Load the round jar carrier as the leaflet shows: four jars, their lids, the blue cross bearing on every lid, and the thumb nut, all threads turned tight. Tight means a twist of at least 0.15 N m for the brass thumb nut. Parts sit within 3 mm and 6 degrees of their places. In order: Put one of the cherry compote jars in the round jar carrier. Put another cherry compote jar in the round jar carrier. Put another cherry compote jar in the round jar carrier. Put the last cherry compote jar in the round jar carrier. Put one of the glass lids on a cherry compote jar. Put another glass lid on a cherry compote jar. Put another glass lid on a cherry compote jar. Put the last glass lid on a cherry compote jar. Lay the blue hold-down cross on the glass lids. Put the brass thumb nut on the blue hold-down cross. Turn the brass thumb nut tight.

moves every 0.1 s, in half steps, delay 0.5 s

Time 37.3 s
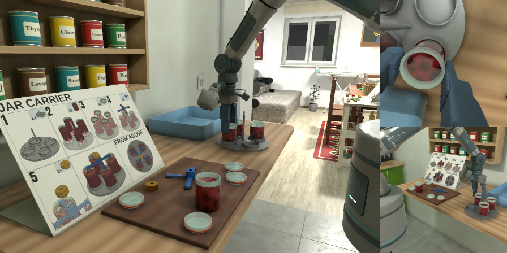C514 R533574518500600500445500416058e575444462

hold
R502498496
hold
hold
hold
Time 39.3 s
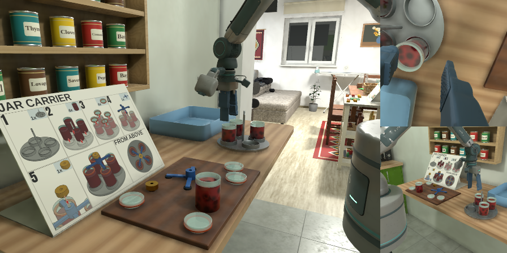C514 R530560505500600500446500416066e577431451

R479498394
R479498392497498499500
R477498393499496498500
R477498393500496500500
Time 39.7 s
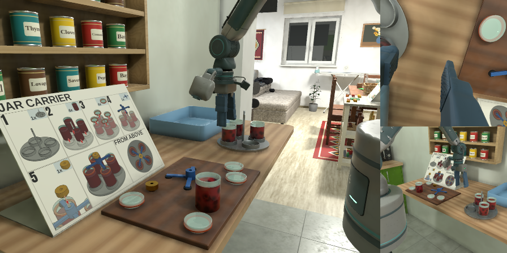C514 R525560483500600501448501415066e574425440

R480498394
R480498394498498501500
R479498395498496501500
R477498394498496501500
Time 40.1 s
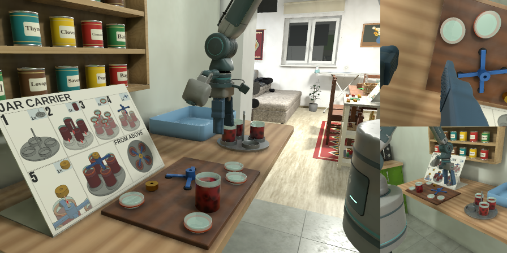C514 R520560460500600501450500414066e571421428

R477498394498496501500
R478500394498496501500
R478500397
R479498396498498501500
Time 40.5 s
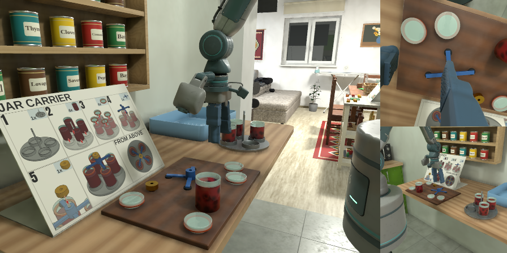C514 R515560437500600501452501412066e568419416

R480500403498496501500
R486512431
R492524461
R498518487
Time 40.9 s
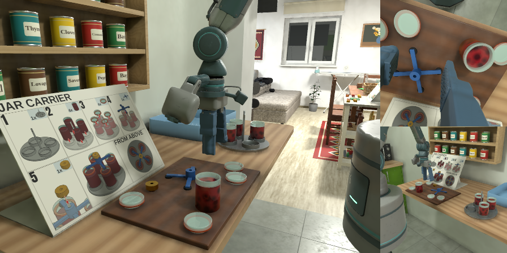C514 R510560414500600501454501411066e565418404

hold
hold
R503496501
hold
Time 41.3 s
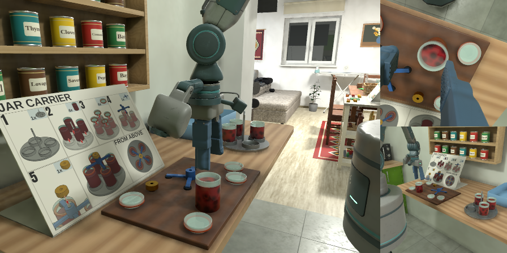C514 R506561394500600501456501410066e562420393

hold
R504498503
R503498505
hold
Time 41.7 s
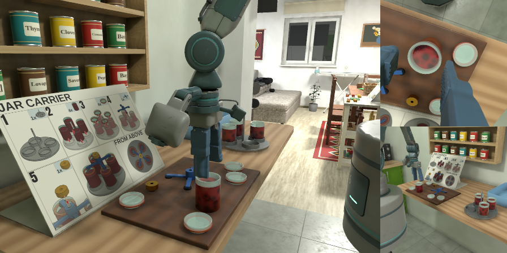C514 R505564393500600500456500410066e560422392

hold
R503498501
hold
R503504501
R504516500
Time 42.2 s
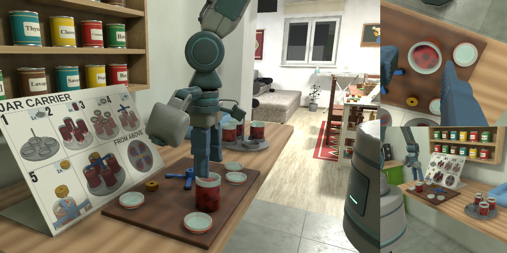C514 R505564393500600500456500410066e560422393

R504526500
R504532500
R503532501
R503530501
R504522503
R504510505
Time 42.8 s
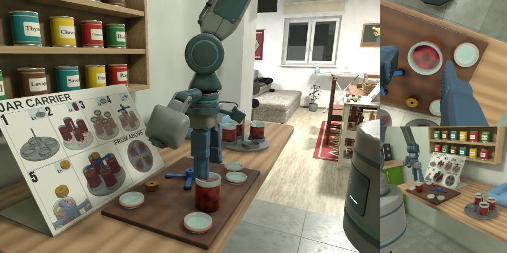C514 R505567393500600500456500410066e558424393

R505500506
hold
hold
R503498501500500500479
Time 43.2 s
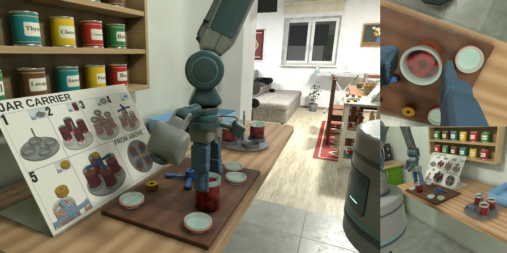C514 R505573393500600500456500410066e554427393

hold
hold
R503496501
hold
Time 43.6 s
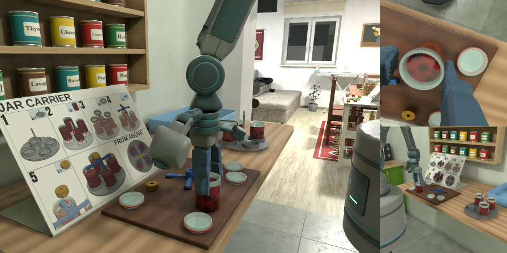C514 R506575394500600500456500410066e554428393

hold
hold
hold
hold
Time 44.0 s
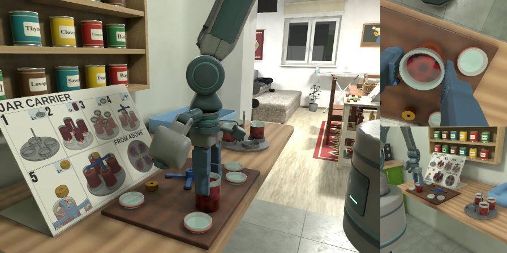C514 R506575394500600500456500410059e553428393

hold
R504470505
R509444514
R522440545
R535452576
R542472595
R544488601
R545498602
R545498602
